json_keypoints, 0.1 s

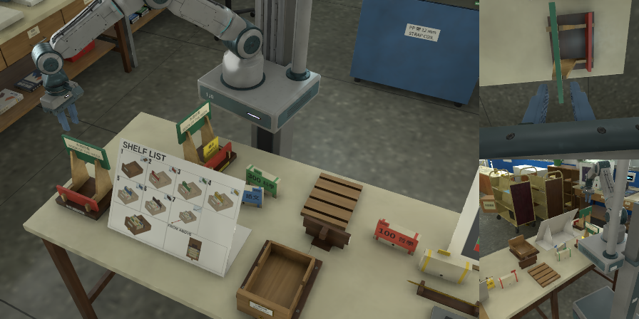R 643 -215 1049, 0 2 -100, 98 19 1, 28. Base. Camera 1182 871 1930, -57 -45 -69, -61 79 -2
{"arm": {"points": [642.2, -217.4, 1169.0, 618.7, -220.0, 1048.9, 666.3, -210.9, 1049.2]}, "base": [0.0, 0.0, 0.000]}

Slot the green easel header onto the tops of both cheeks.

{"done": true}
